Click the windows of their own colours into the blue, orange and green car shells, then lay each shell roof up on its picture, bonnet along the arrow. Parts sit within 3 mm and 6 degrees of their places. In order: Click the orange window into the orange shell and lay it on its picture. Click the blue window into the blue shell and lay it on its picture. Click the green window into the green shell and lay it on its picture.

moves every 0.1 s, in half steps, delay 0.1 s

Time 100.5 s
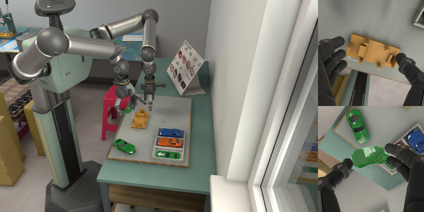C534 R465680518509600500575493565057t500460645i523531647m500534647r477593637e406579471 L489712576500600505507505400086t500553644i523449646m500449646r477449647e489604637

R487384458502530498500e438456492 L433510394500536500500
R487386458502528496500e440456500 L433510394500536500500
R487382458500530496500e442458504 L431510392498538500500
R485384458500530498500e443454520 L433512394498536500500
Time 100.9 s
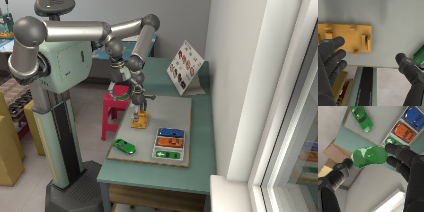C534 R462654508512599500588490547057t500460645i523531647m500534647r477593637e391569467 L475715552501600505479505402086t500553644i523449646m500449646r477449647e490604609

R487384458500530498500e443450534 L435516394498534500500
R487390462500528496500e451456539 L437518398500532502500
R489406470500524498500e461460543 L446518414500526500500
R493426476500518498500e473466543 L458518433498518500500
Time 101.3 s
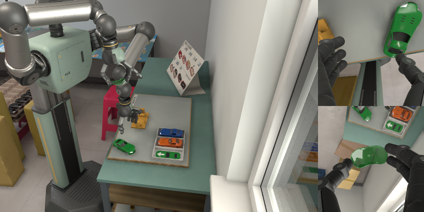C534 R460630499514599498596487526057t500460645i523531647m500534647r477593637e378559473 L461718529502600504454505411086t500553644i523449646m500449646r477449647e483607583

R496454486498512498500 L475512459498512500500
R498476496 L486506484498506500500
L496500496
R500498504
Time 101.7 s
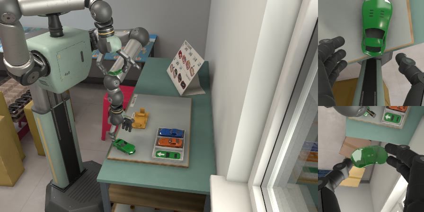C534 R459618494515599497598486516057t500460645i523531647m500534647r477593637e373554479 L454721518502600504445505416086t500553644i523449646m500449646r477449647e478610573

hold
hold
hold
hold
L500500504
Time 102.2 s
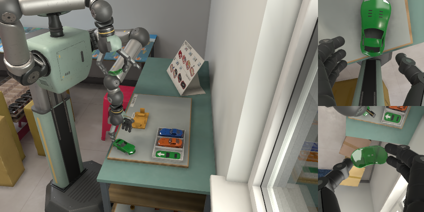C534 R459618494515599496598486516057t500460645i523531647m500534647r477593637e373554479 L454721518502600503445504416086t500553644i523449646m500449646r477449647e478610573

R500500506 L502500506
hold
hold
hold
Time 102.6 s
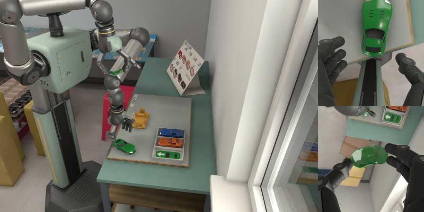C534 R459618495515599496598486516057t500460645i523531647m500534647r477593637e374554479 L454721519502600503445504416086t500553644i523449646m500449646r477449647e478610573

L498506502t500495500i500502500m500502500r500502500
L498516500t500492500i500505500m500505500r500505500
L498530500i500506500m500506500r500505500
L498540502t500497500i500505500m500506500r500505500
L498542502i500505500m500505500r500505500
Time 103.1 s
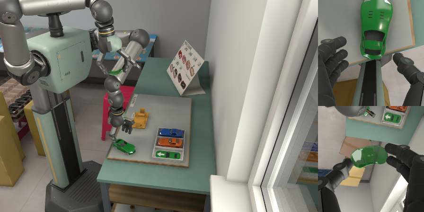C534 R459618495515599496598486516057t500460645i523531647m500534647r477593637e374554479 L454725518502600503445504416076t500547644i523453646m500453646r477453646e478613572

L500540500i500505500m500505500r500505500
L500532502t500498500i500505500m500505500r500505500
L498524502t500497500i500505500m500505500r500505500
R498498504 L498516502t500495500i500505500m500505500r500505500
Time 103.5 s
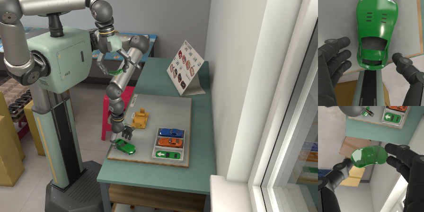C534 R459618495515599496598486516057t500460645i523531647m500534647r477593637e374554479 L454734518502600504446504416070t500546644i523459646m500459646r477458646e478619570

L498510502t500495500i500505500m500505500r500505500
Lt500495500i500505500m500505500r500505500
Lt500495500i500505500m500505500r500505500
Lt500495500i500505500m500505500r500505500
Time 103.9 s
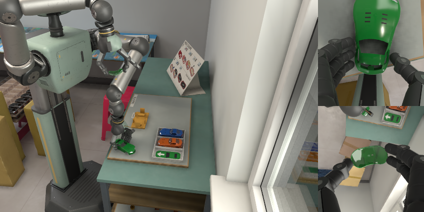C534 R459618495515599496598486516057t500460645i523531647m500534647r477593637e374554479 L454737518502600504445504416059t500541644i523464646m500464646r477464646e478621569

Lt500500501i500505500m500500501r500505500
Li500505500m500499500r500501500
Lt500487498i500505499m500506499r500505499
Lt500472493i500510498m500514497r500511498
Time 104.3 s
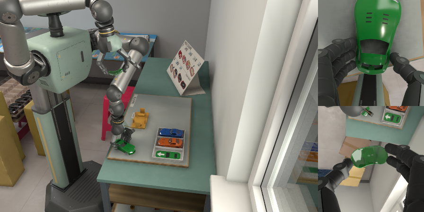C534 R459618495515599496598486516057t500460645i523531647m500534647r477593637e374554479 L454737518502600503446504416058t500541645i523469647m500466647r477467647e478621569

Lt500463488i500516496m500518496r500517496
Li500517496m500518496r500518496
Lt500465488i500519495m500520495r500520495
hold
L500492502
L500482502
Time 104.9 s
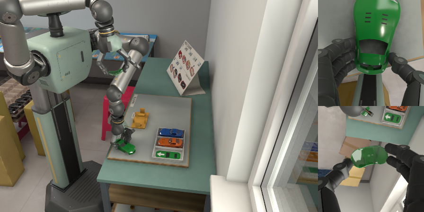C534 R459618495515599496598486516057t500460645i523531647m500534647r477593637e374554479 L454737518502600503446504416052t500537644i523468646m500467646r477468646e478621569

L500456500496496502500e504466514
L498432496490492504500e513454532
L500410488476478507500
L503404482464464515500
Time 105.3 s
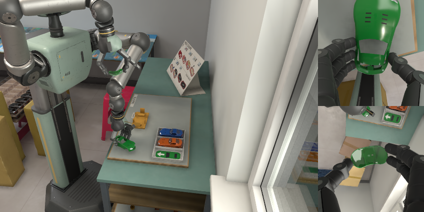C534 R459618495515599496598486516057t500460645i523531647m500534647r477593637e374554480 L454728517501600500448501415052t500537644i523468646m500467646r477468646e479614573

L503420476453454525500
L503442472445448530500
L505454472445448536500
L503454472447450541500e532568629
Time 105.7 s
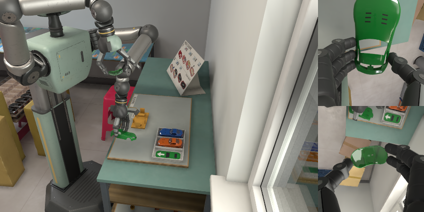C534 R459618495515599496598486516057t500460645i523531647m500534647r477593637e374554479 L455711511491593465481464409052t500537644i523468646m500467646r477468646e490614598

L503450474449454547500e519578623
Re506500502 L501446476449458551500e505584614
L505444480448462557500e493588606
L506442484450468561500
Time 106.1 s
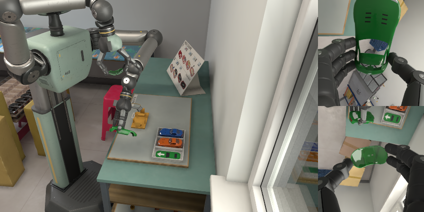C534 R459618495515599496598486516057t500460645i523531647m500534647r477593637e374554479 L456699505482567428529434431052t500537644i523468646m500467646r477468646e495630624

R500496504 L508436486450474565500
R500498506 L506436490450480567500
R500498506 L508436496452486569500
R500496506 L508436500452494569500e473574523
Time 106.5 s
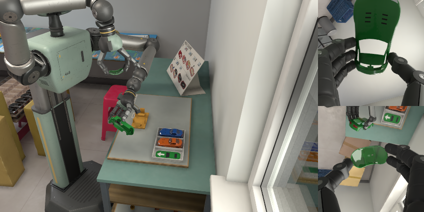C534 R459618496515599496598486516057t500460645i523531647m500534647r477593637e374554480 L458685501477526406572440465052t500537644i523468646m500467646r477468646e490648641

R504494512 L510434504452502571500e474572505
R509492522 L510434508452508571500e472576493
R511492528 L510436514452514567500e471578481
R513492530 L511438518450520567500e467582469
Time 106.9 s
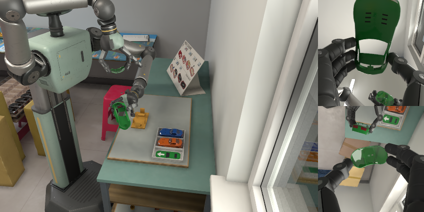C534 R461617499515599496598486516057t500460645i523531647m500534647r477593637e376554482 L461670503476480405595476481052t500537644i523468646m500467646r477468646e485664645

R515492534500500502500 L511438522450528565500
R517494538 L511440524450534561500
R519494543 L513444528448538557500
R521496545 L515448532449542551500
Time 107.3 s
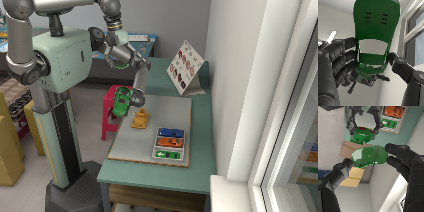C534 R465616506513599496598487516057t500460645i523531647m500534647r477593637e381553488 L465655508479437425592514463052t500537644i523468646m500467646r477468646e476681637

R519500543 L515450534449546545500
R517502540 L515452536447550541500
R515506534e521504525 L517456538445554536500
R511512528 L517462540445554530500
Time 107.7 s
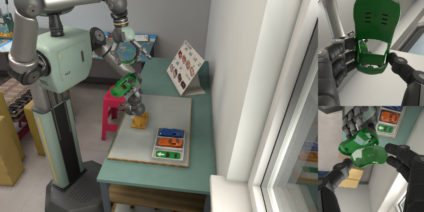C534 R470616516513599496598487516057t500460645i523531647m500534647r477593637e387553495 L470644517487409462566521428052t500537644i523469646m500467646r477468646e461699622

R509512524 L513470534453548523500
R509510522 L509476526464538515500
R505506518 L505484518474524509500
R502504512 L502492510486512504500
